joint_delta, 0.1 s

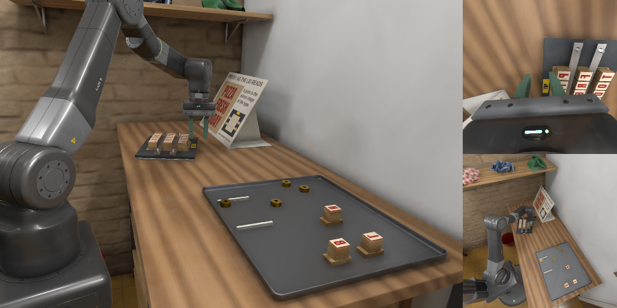R joints -38 46 63 0 71 -30, 571 320 74, 0 0 -100, -93 37 0, 38. Torso joints 444. Base. Camera 78 -677 365, 51 80 -31, 85 -52 5

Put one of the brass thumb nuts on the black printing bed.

R550485528501489430500 B500500500
